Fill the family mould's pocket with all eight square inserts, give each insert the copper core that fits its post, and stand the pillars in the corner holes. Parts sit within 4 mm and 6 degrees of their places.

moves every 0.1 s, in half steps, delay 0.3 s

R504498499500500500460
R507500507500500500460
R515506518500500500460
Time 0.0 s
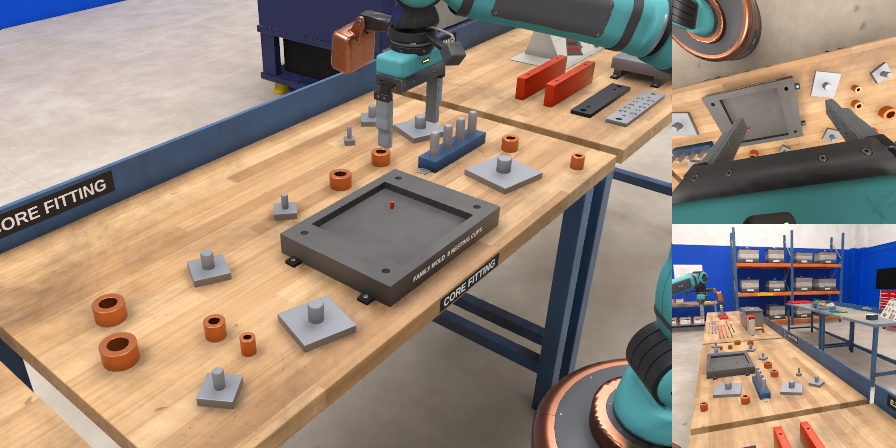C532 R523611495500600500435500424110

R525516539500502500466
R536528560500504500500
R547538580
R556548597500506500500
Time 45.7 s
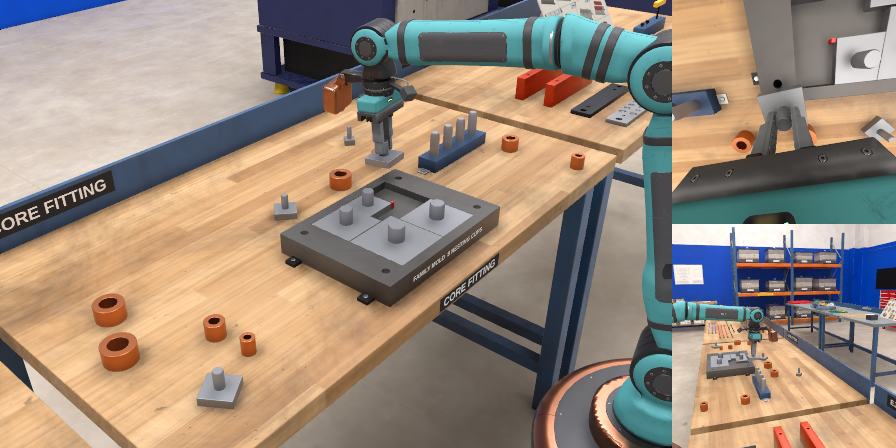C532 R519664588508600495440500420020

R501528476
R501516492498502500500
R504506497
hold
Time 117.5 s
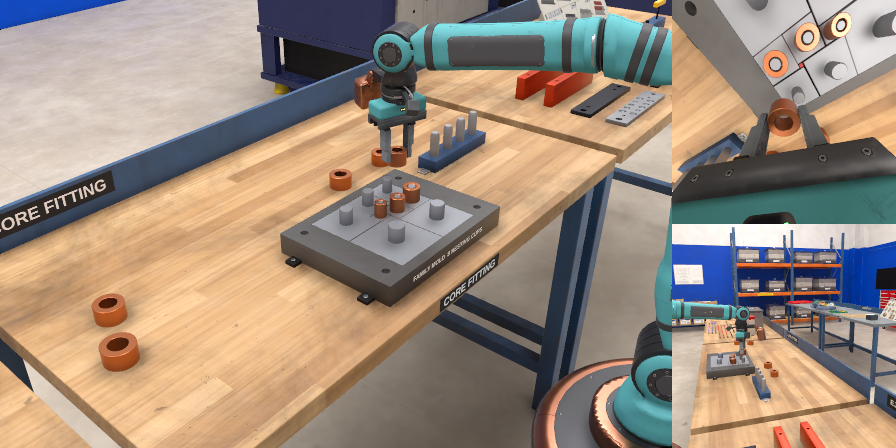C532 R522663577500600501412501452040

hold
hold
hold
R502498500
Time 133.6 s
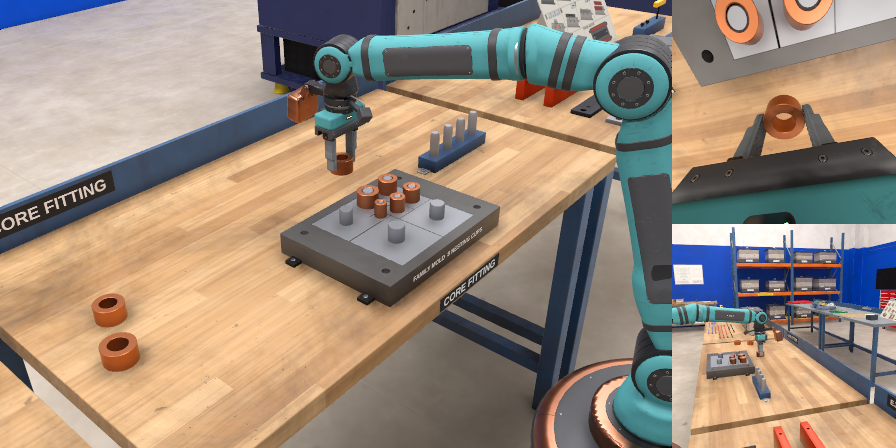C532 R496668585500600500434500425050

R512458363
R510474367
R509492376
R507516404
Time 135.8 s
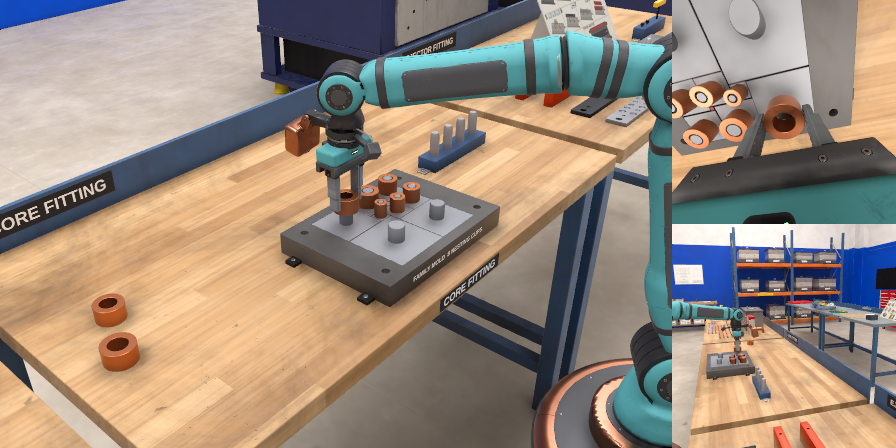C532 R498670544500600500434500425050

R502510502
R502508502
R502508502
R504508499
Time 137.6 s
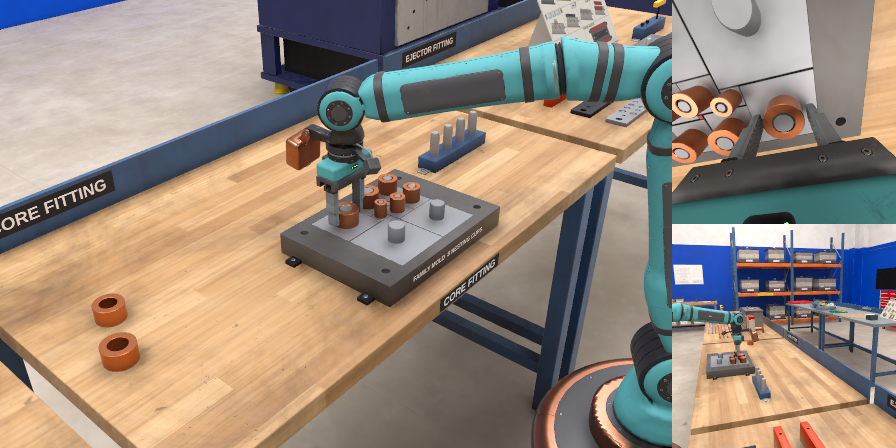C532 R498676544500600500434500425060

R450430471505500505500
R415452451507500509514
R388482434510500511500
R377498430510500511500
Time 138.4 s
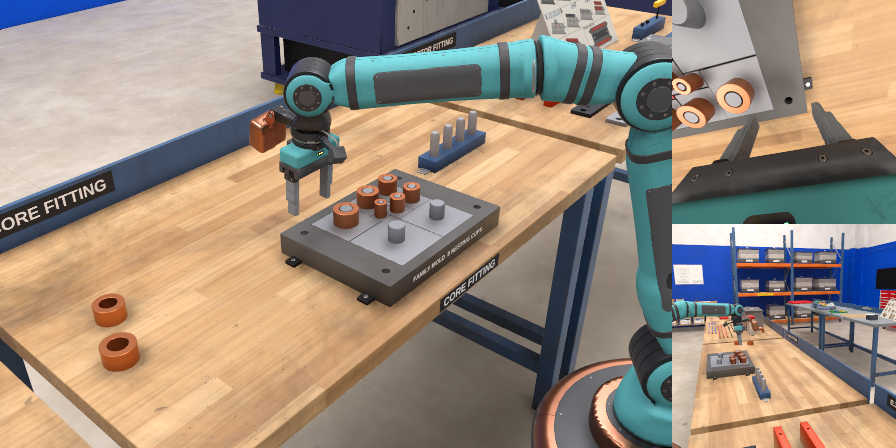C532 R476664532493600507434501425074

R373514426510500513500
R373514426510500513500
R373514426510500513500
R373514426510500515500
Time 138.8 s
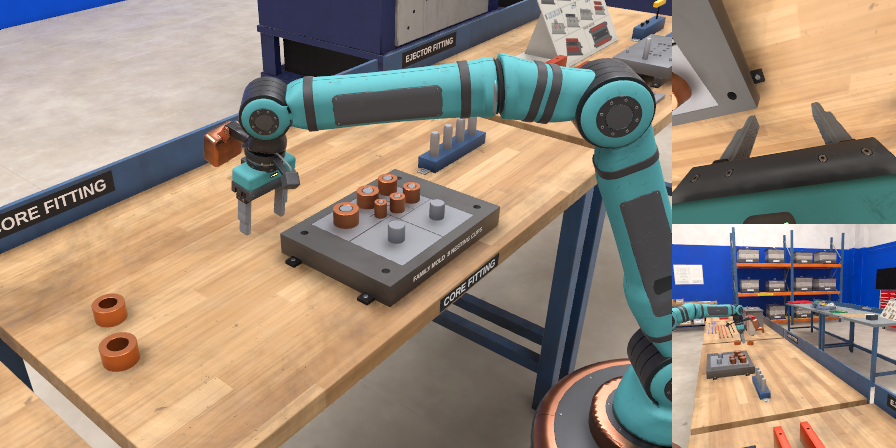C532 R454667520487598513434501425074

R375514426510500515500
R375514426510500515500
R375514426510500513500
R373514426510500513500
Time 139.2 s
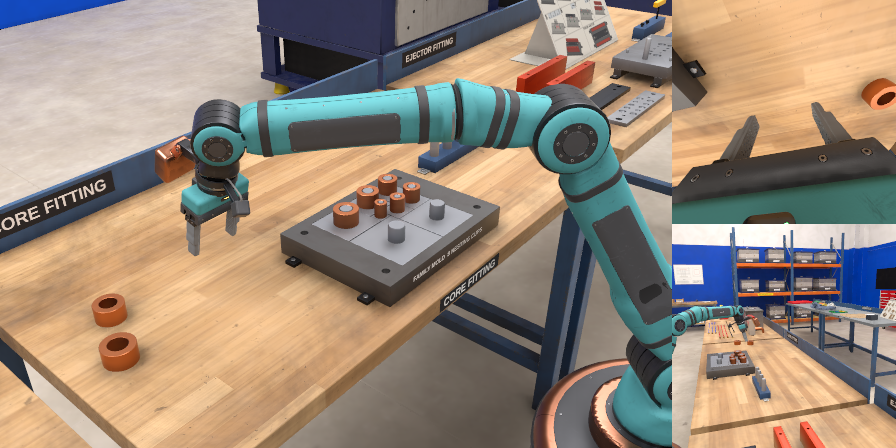C532 R433669508480596518434500425074

R377514428510500513500
R382514431510500513500
R397514439508500511500
R415514451507500509500
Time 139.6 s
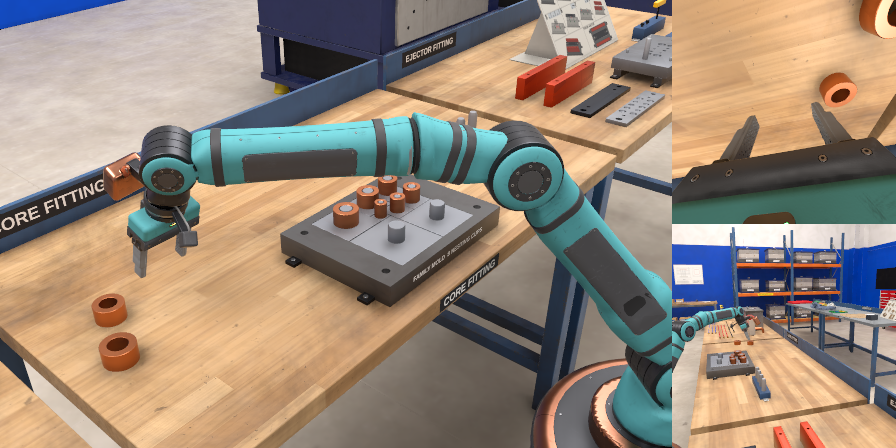C532 R412672496474593524434501425074

R443518469
R469520482
R489514493
hold
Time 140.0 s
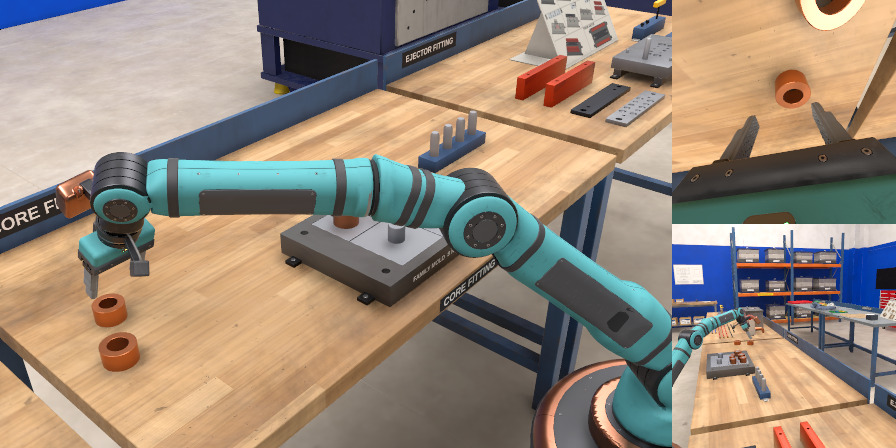C532 R397675487469591528434501425074

hold
hold
R504498499
hold
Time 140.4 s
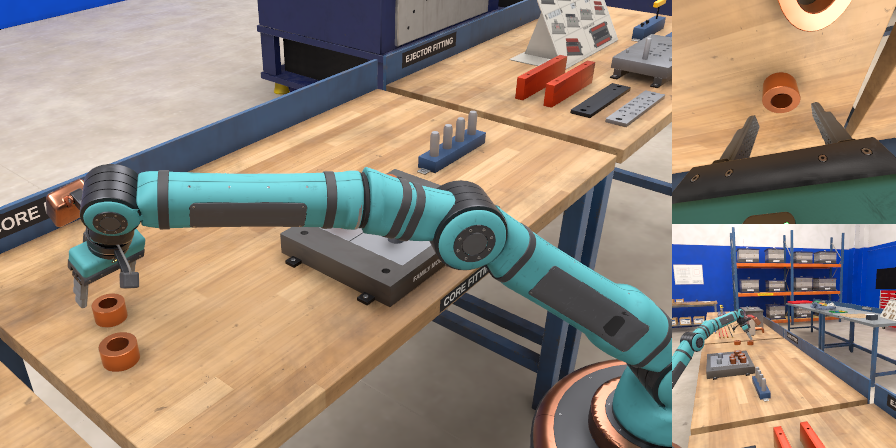C532 R395677486469591528434500425074

R504504499
R504516501
R504532501
R504542501
R504540499
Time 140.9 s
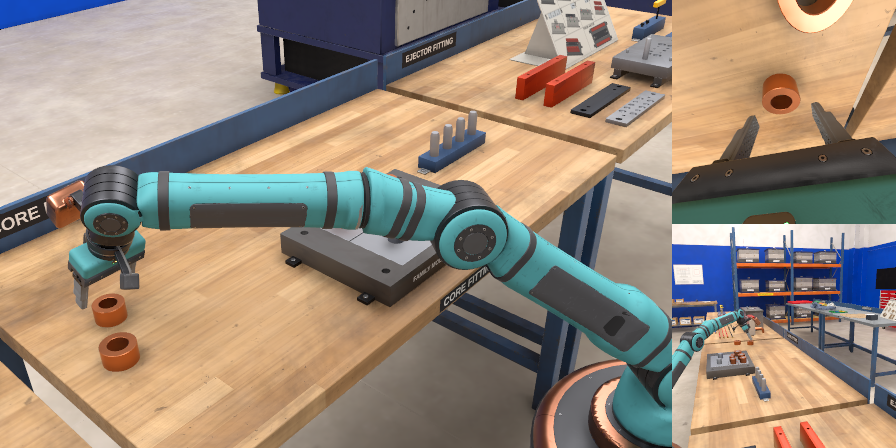C532 R395679486469591528434500425074

R504532499
R504520499500500502460
R502508500500500502460
R502500500500500502460
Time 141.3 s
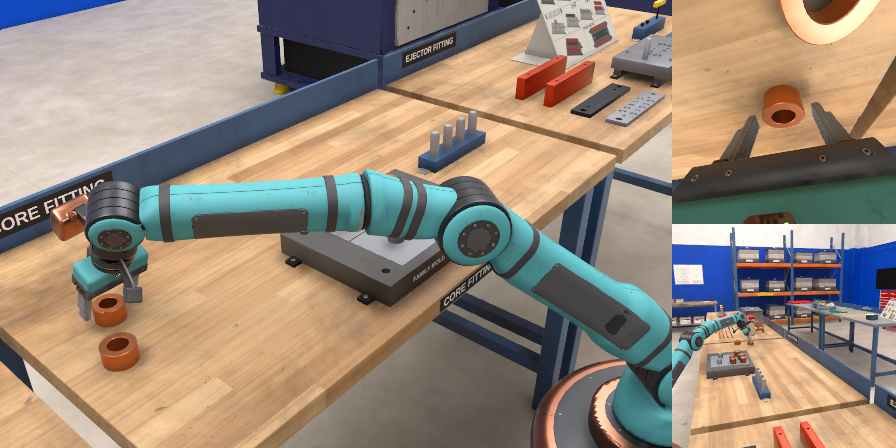C532 R395686486469591528434500425074

R502498500500500500460
R502498502500500500490
R502498502500500500490
R502498502500500500490
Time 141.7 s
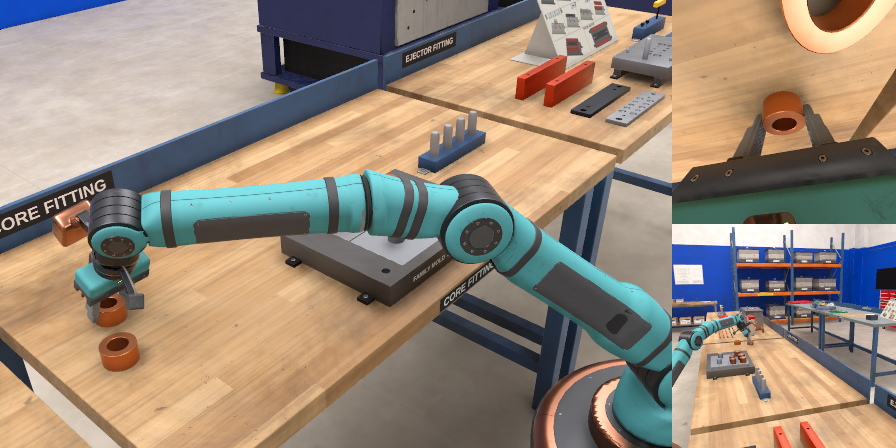C532 R395687486468590528434500425051

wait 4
R506484501
R513468504
R534452514
R562440524
R592440538
R613446547
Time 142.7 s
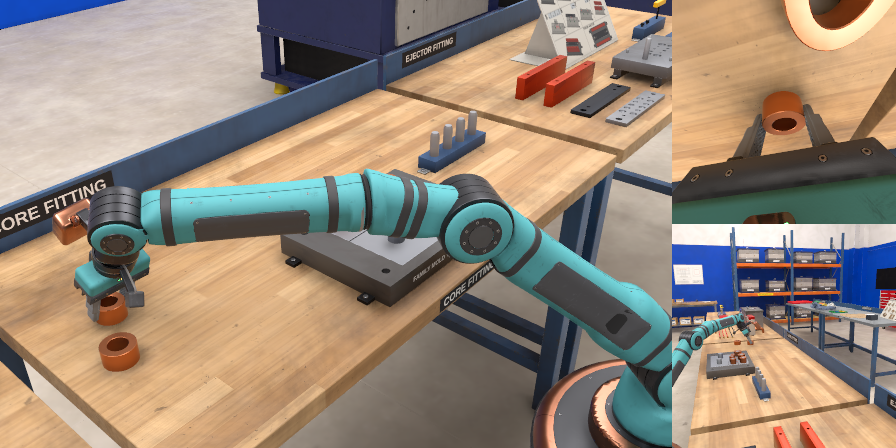C532 R396685487469591528434500425051

R626458552
R633466555
R635470556
R635470556
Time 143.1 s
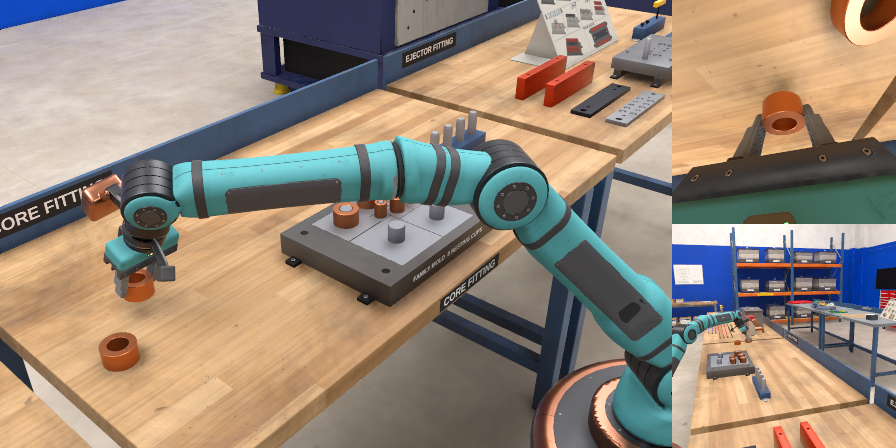C532 R412677494468590528434500425051

R635470556
R635470554
R635470556
R635470556500500500500
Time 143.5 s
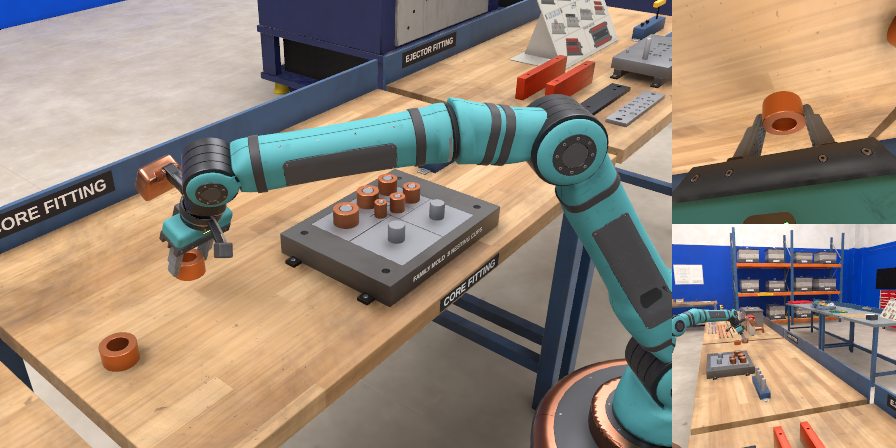C532 R434673503468590528434500425051

R633470557
R633470555
R633470557
R633470557
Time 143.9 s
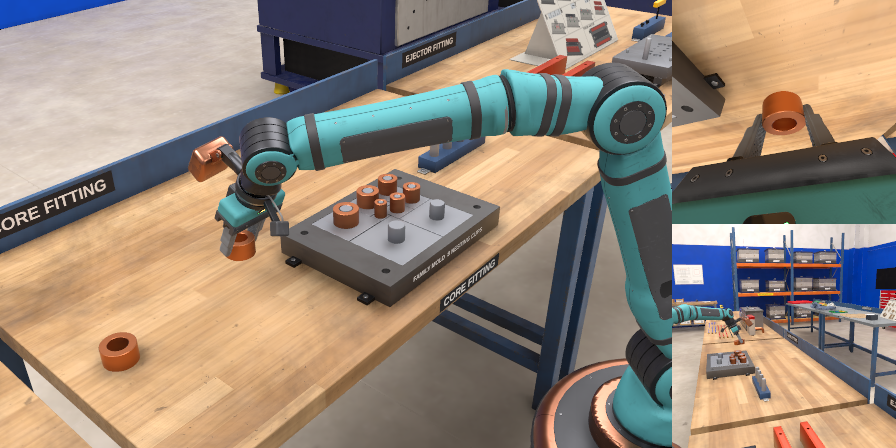C532 R455669512468590528434500425051

R635470556
R635470554
R635470556
R633470557
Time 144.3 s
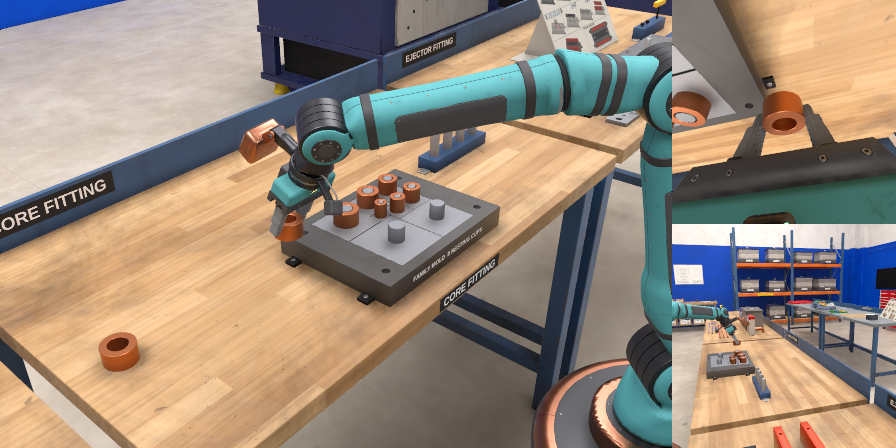C532 R476665521468590528434500425051

R633472557
R633472557
R633472555
R633472555
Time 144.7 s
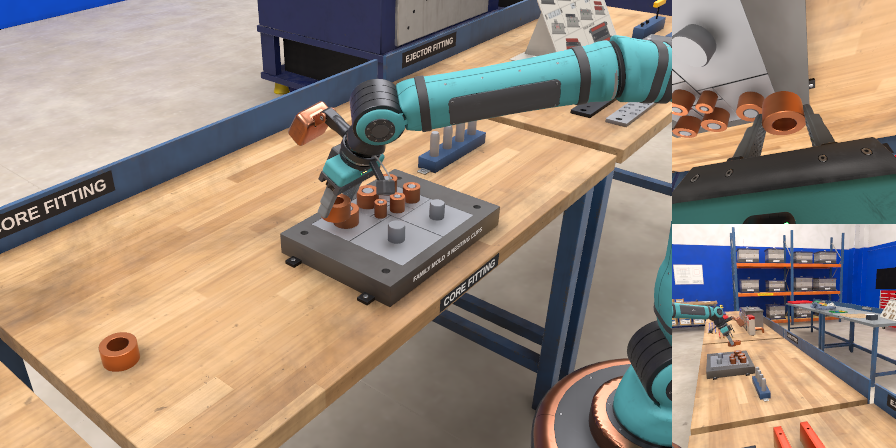C532 R498661530468590528434500425051

R635476556
R633482557
R628496553
R616512549
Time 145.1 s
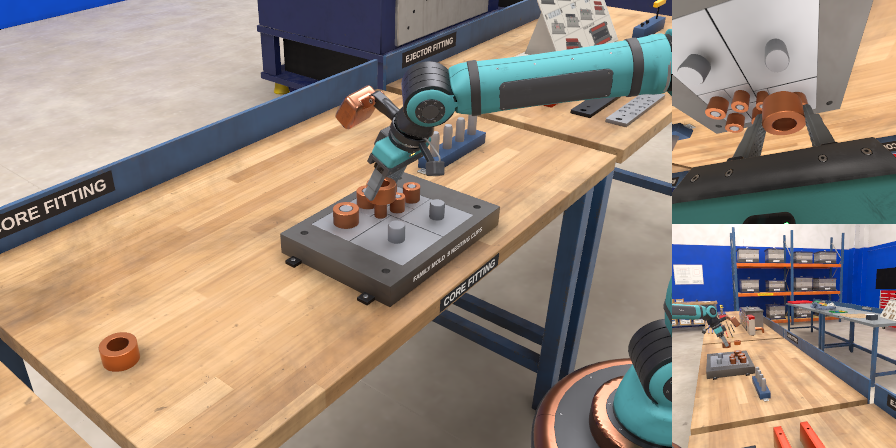C532 R519657539468590528434500425051

R590532536
R560544524
R532544512
R517534504
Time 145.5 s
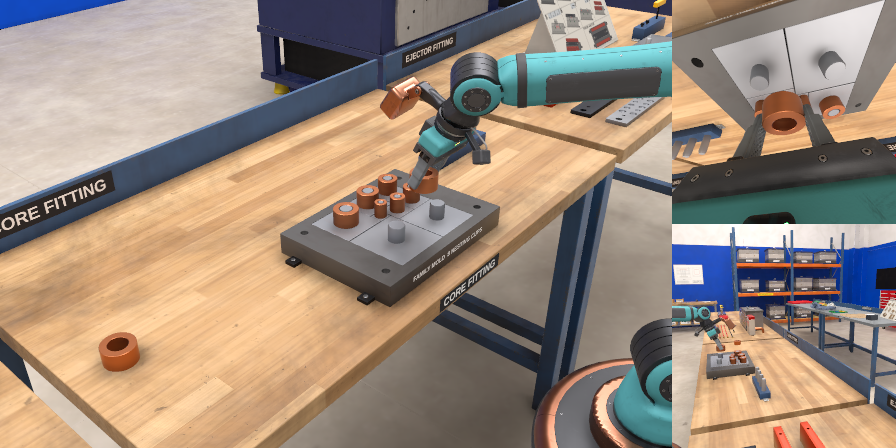C532 R538659547468590528434499425051

R508518501
R504506499
hold
hold
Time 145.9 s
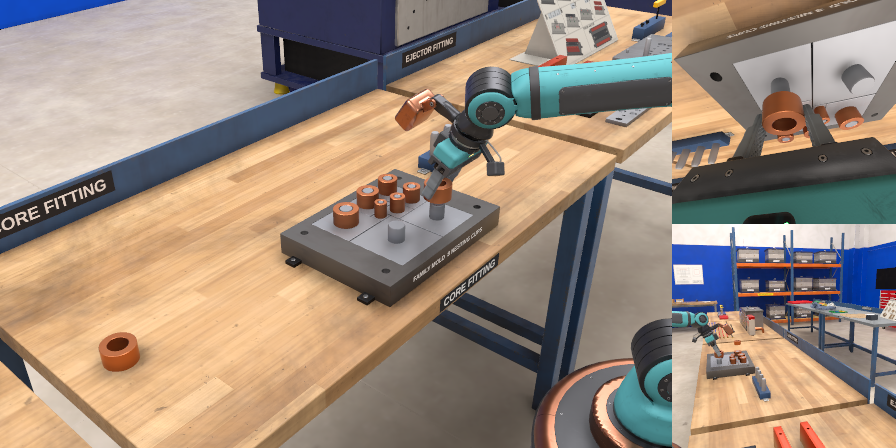C532 R542666549468591528434500425051

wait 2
R502498498
R502500498
R502504498
R502506500
R502508500
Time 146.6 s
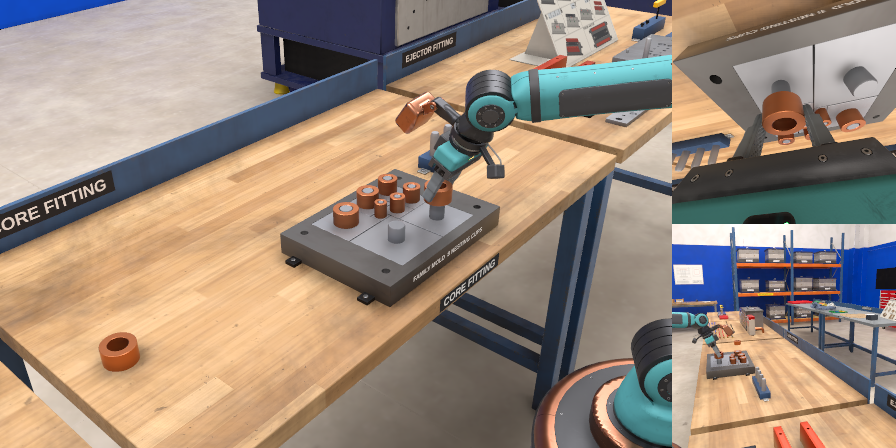C532 R542667549468591528434500425051

R502508500
R502510498
R502510498
R502510500
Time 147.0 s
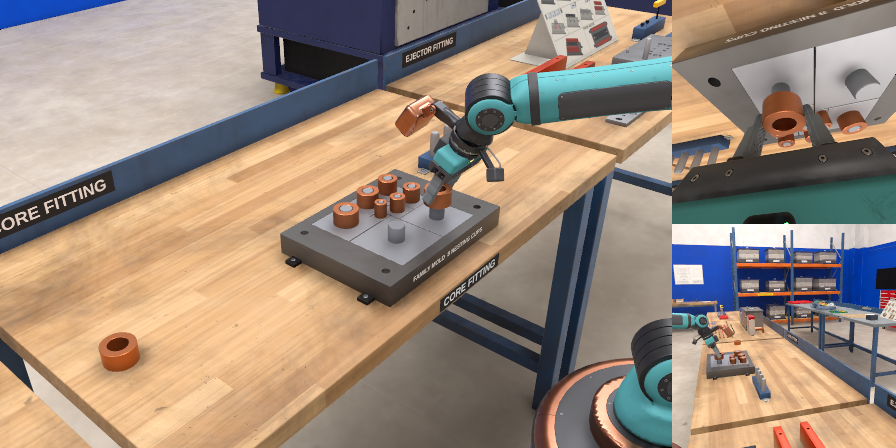C532 R542668549468591528434500425051

R504510499
R504510499
R502510500
R502508500
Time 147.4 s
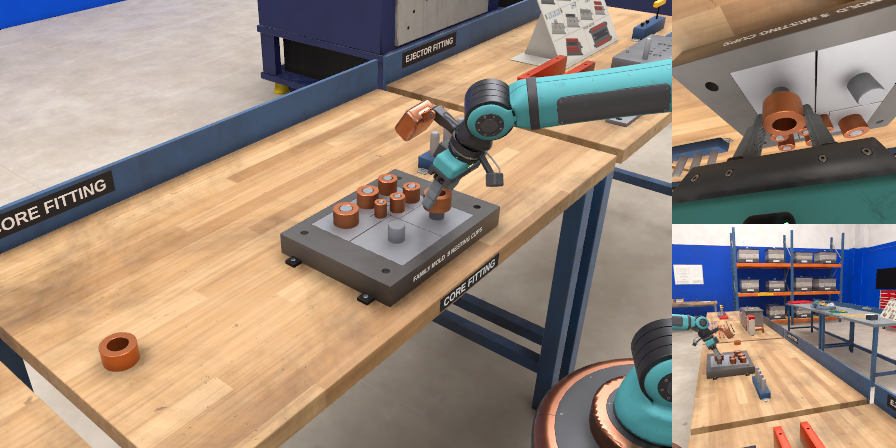C532 R542671549468591528434500425051

R502508500
R502510500
R502510500
R502510500
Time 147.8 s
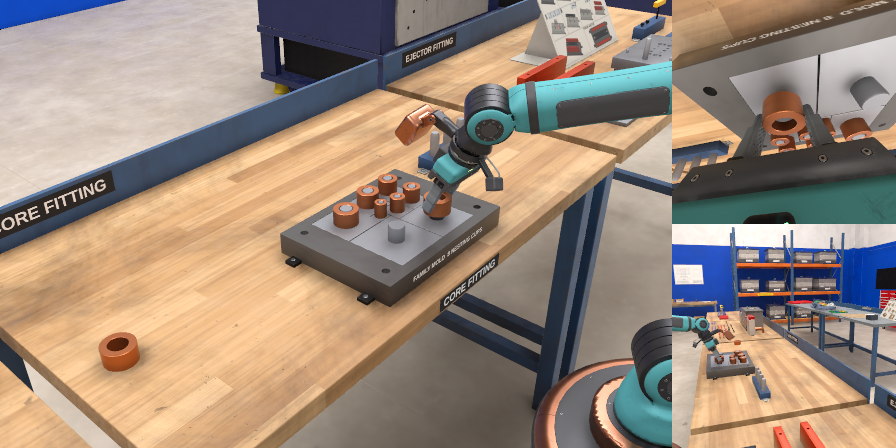C532 R542673549468591528434500425051

R502510500
R504506499
R502502500
hold
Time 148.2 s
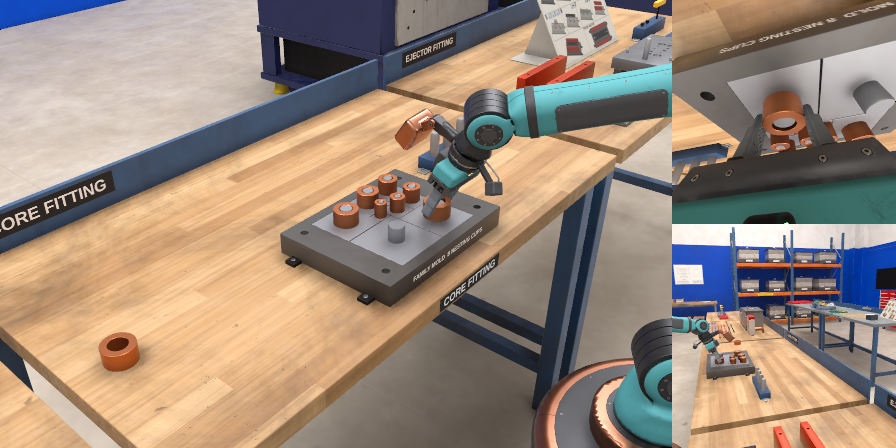C532 R542675549468591528434500425051

hold
R502500500500500502514
hold
R502490500
R502474500
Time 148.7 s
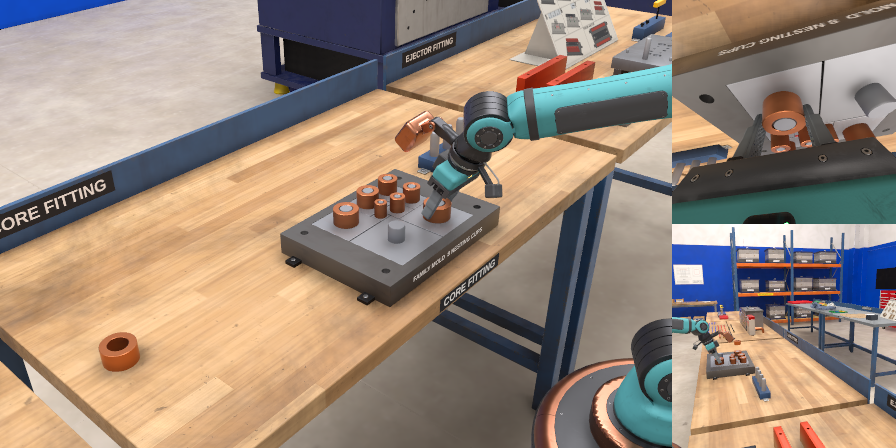C532 R542676549468590528434500425052

R499452496
R493428493
R471426478500498498500
R438438456
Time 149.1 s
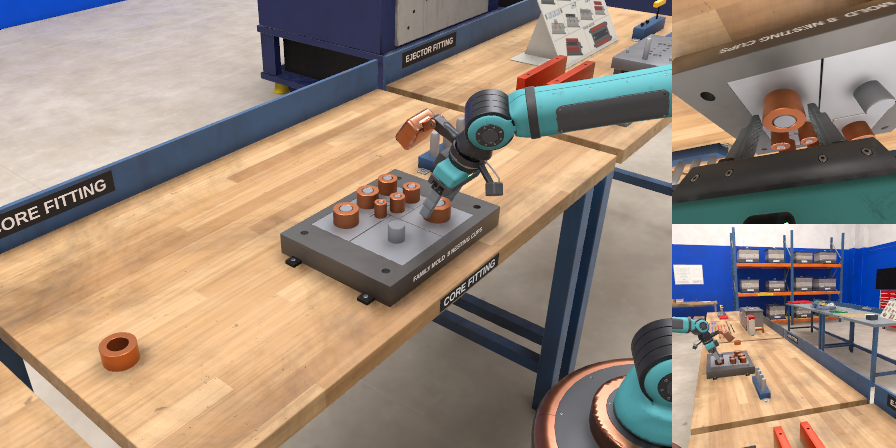C532 R542673549467590528434500425065

R407464436497496496514
R389486424497496496500
R382500419497496496500
R382508417497496496500
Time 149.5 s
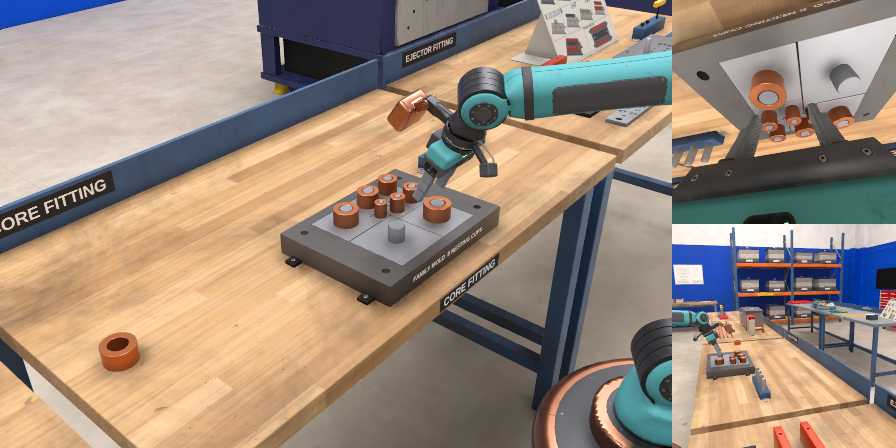C532 R534663543468591528435500424078

R382510415495494497500
R382512417
R382512417496494499500
R382512419496496499500
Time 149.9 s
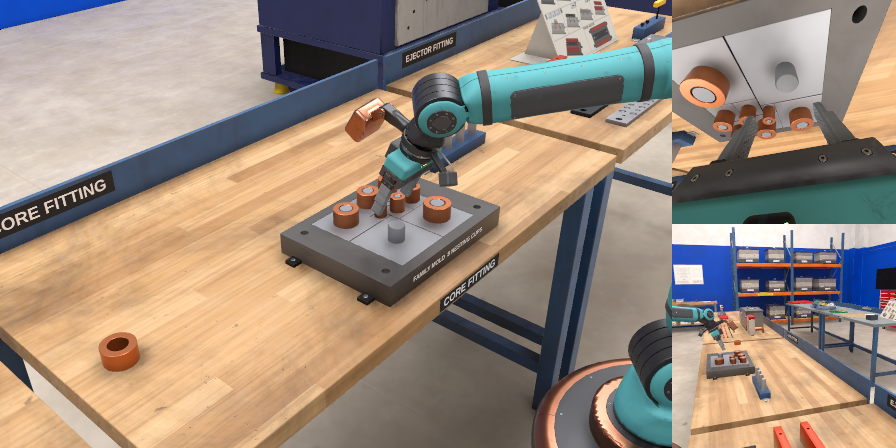C532 R514663531470592526436501423079

R382510419495496497500
R382510417495496497500
R382510419497494496500
R384510419498494498500
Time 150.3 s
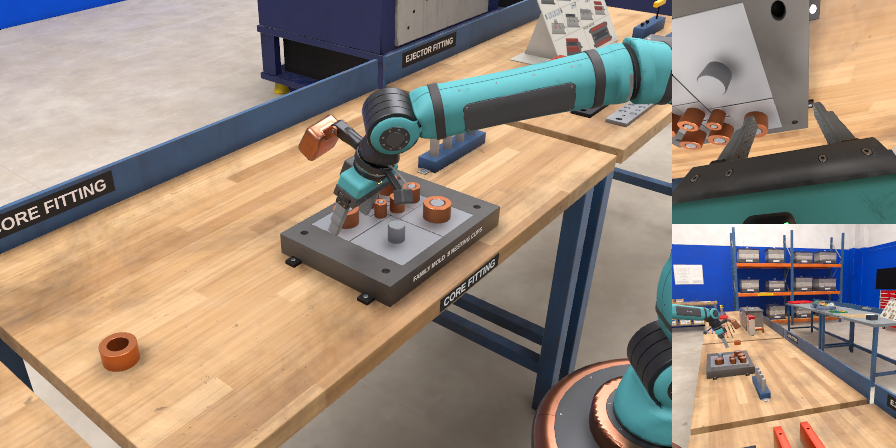C532 R494666517471593523438500421079

R382510419498494498500
R384510419496496499500
R382512419495496497500
R382510419
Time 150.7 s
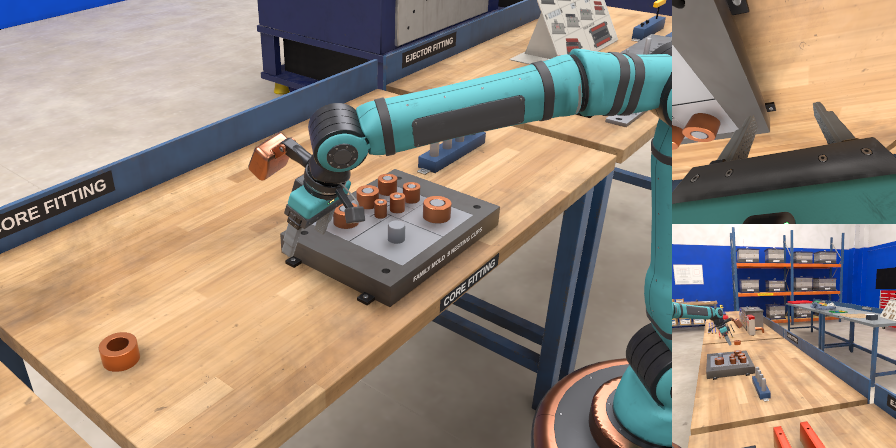C532 R475668504472594521441501419079

R382510419498496498500
R382510419498494498500
R384510419497494496500
R382510419495494497500
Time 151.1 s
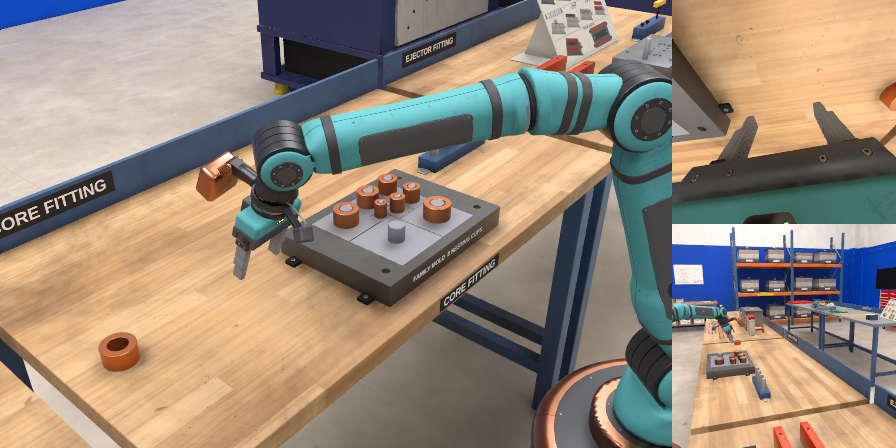C532 R455670491474595519442501418079

R382510419
R382510419496496499500
R384510421498496498500
R387510423497496496500
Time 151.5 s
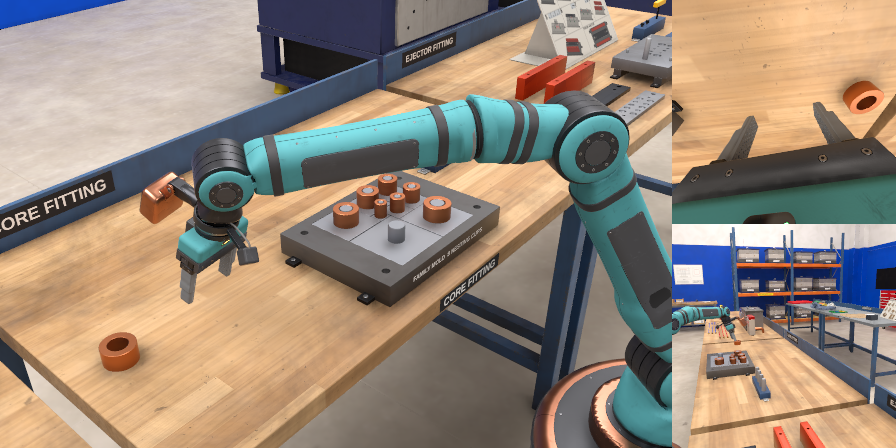C532 R435672478476596517445501417079

R397512427498496498500
R411512437498496498500
R435514454
R462518473
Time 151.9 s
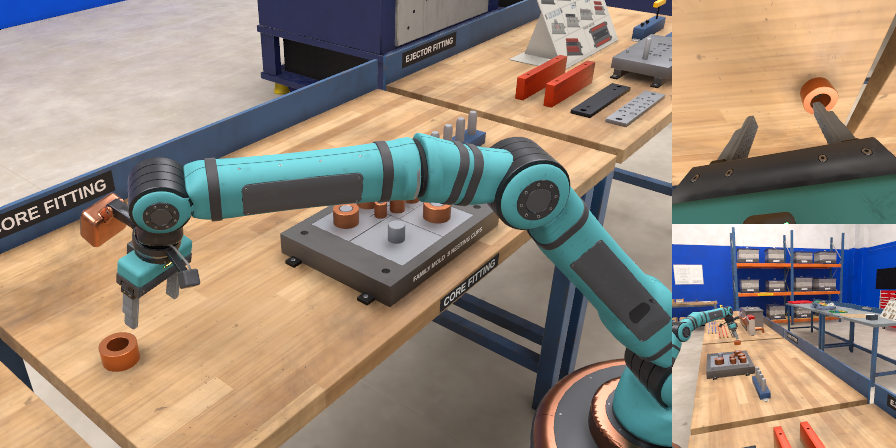C532 R416674465477596515447500415079

R482518488
hold
hold
R502500500
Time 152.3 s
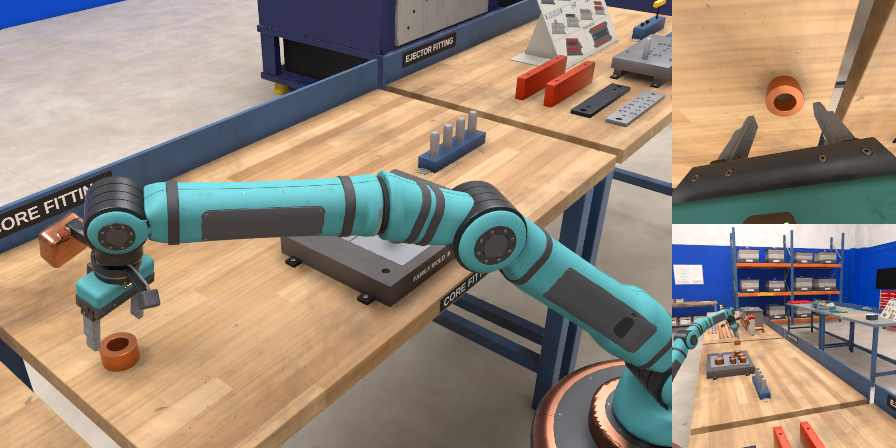C532 R407677459478596514448500415079

hold
hold
R504498499
R504510499
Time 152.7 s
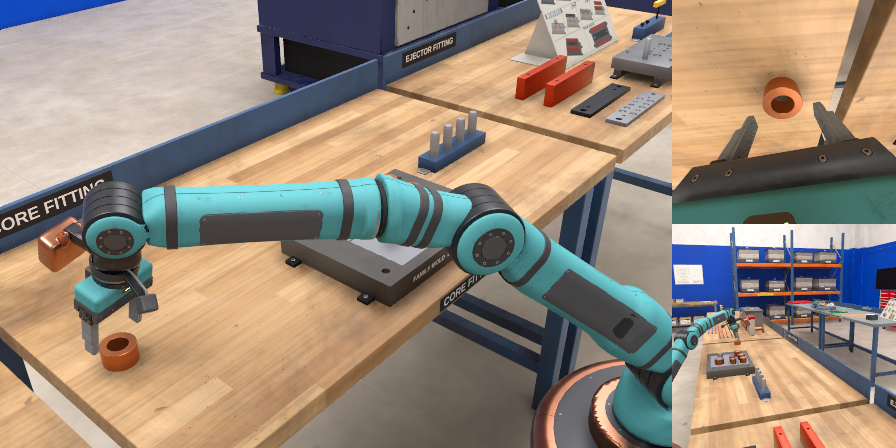C532 R407678459477596514448500415079

R502524500
R502538502
R502544502
R504536501
R504524499500500500460
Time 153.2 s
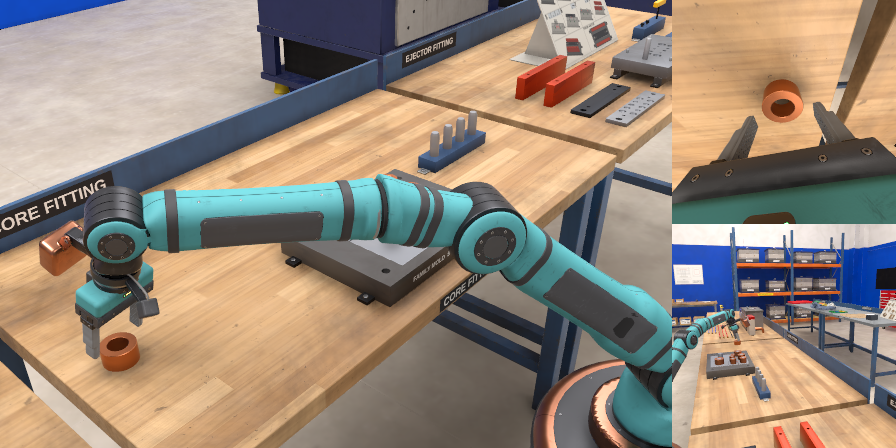C532 R407681459477596514448500415079

R504512499500500500460
R502502500500500500460
R502500500500498500490
R502500500500498500490
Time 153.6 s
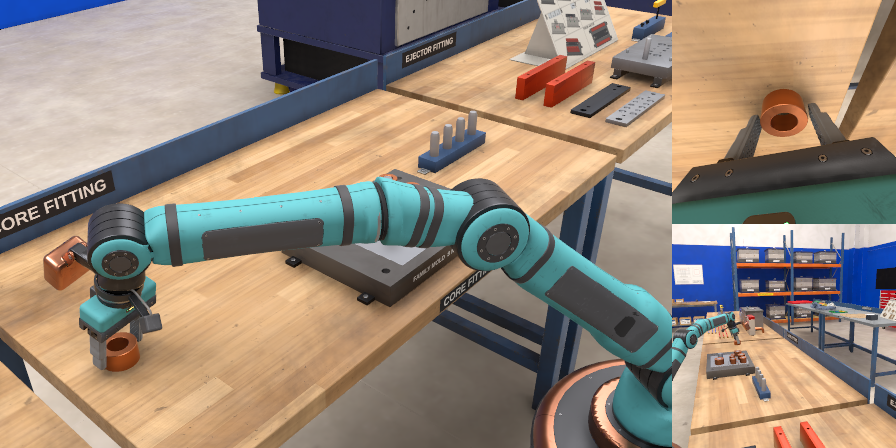C532 R407687459477596514448500415054

R502500500500500500490
hold
hold
hold
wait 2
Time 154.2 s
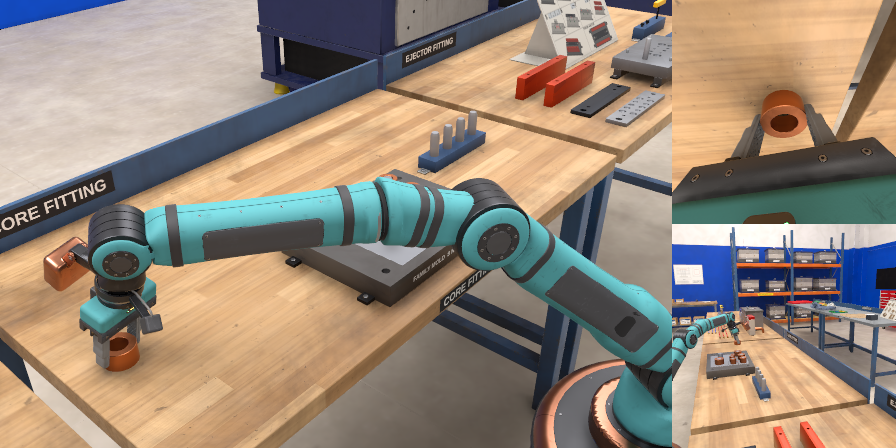C532 R407687459477596514448500415054

R508486503
R515474510
R540460525
R568450539
R596448556
R614454567
R623460574
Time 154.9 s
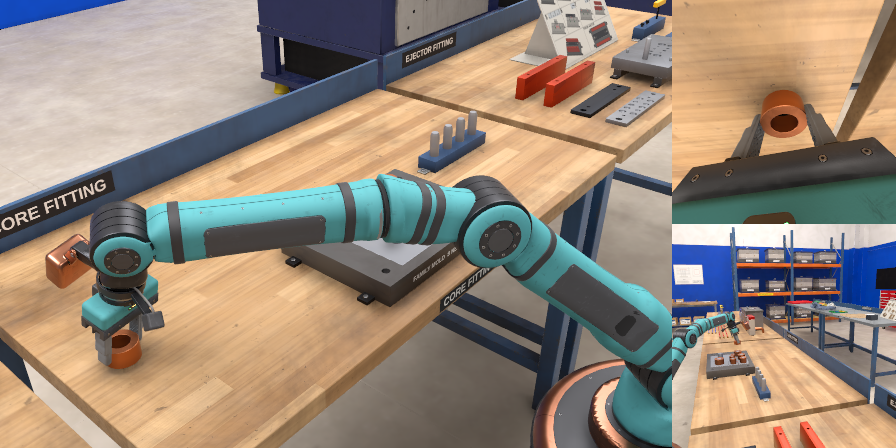C532 R410685461478596514448500415054

R627464576
R629466575
R630466577
R630466577
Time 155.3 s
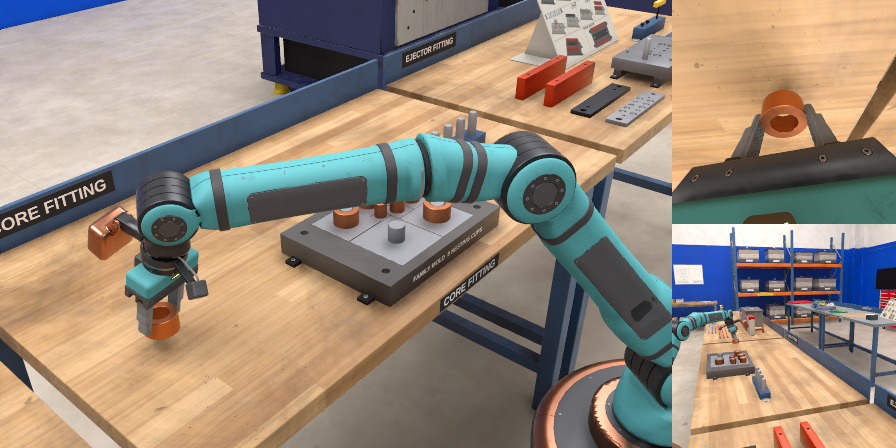C532 R427678472477596514448500415054

R630466577
R629468575
R630468577
R629468575
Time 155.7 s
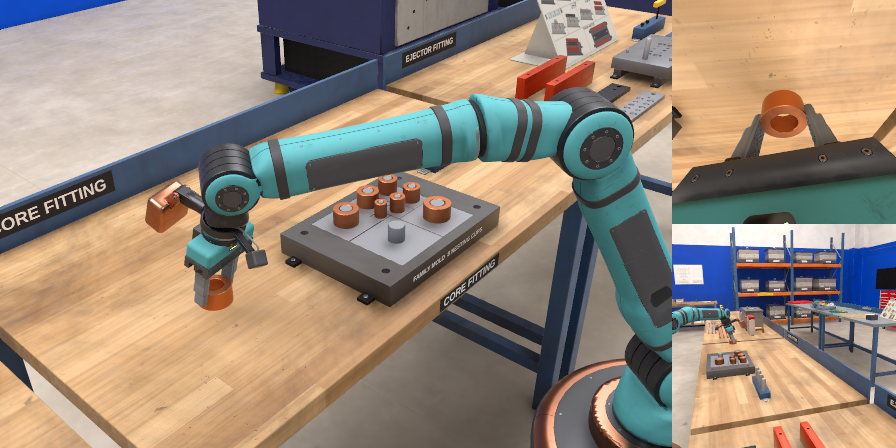C532 R448674484477596514448500415054

R629466575
R628466578
R628466578
R628466578
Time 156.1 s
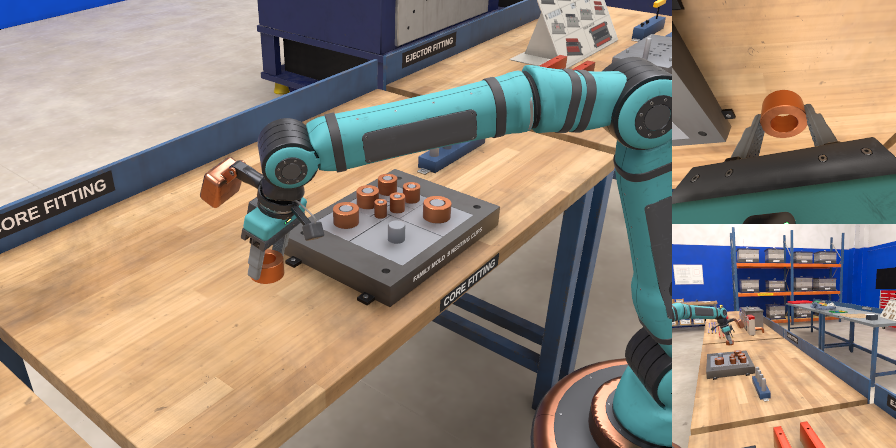C532 R469670496477596514448500415054

R630466577
R630468577
R627470576
R623476574
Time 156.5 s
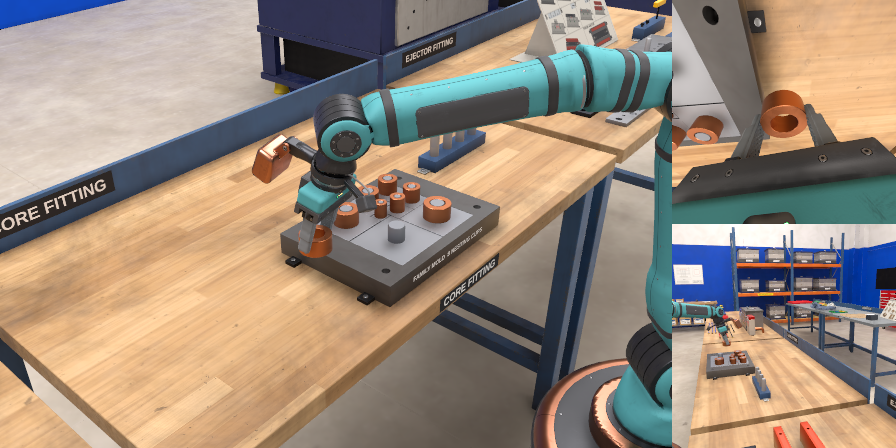C532 R489665509477596514448500415054

R614484567
R596502556
R572518543
R544526526
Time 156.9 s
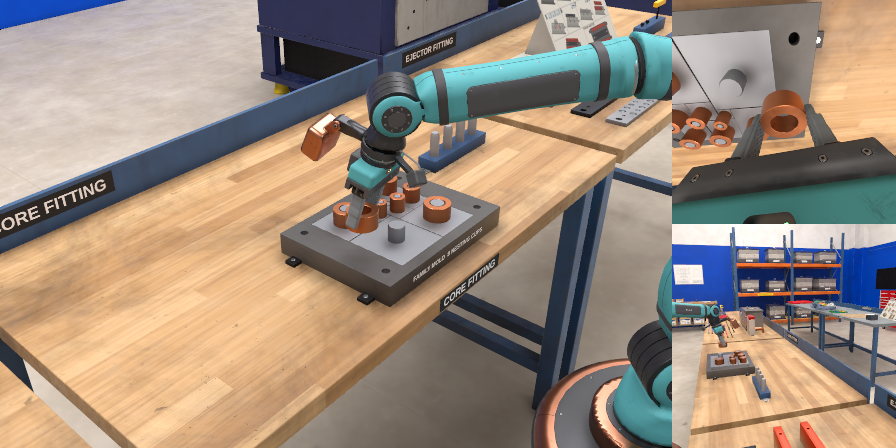C532 R509661521477596514448500415054

R522524513
R509514505
hold
R504498499500500502500
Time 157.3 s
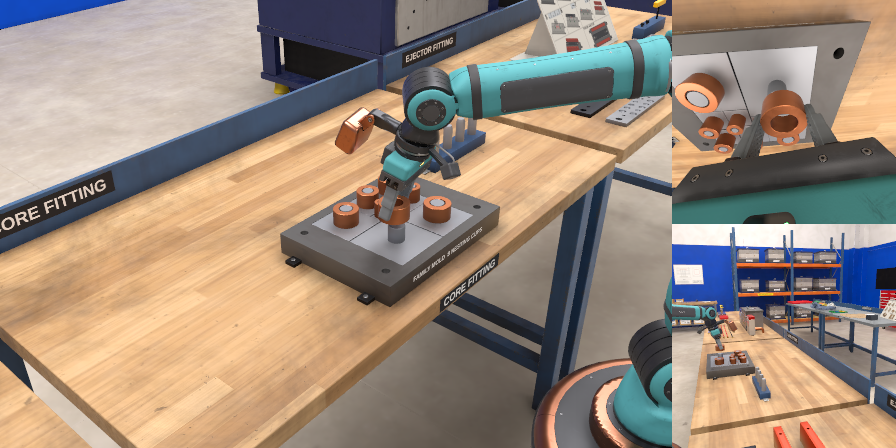C532 R520665528477596514448500415054

hold
hold
hold
R502496500
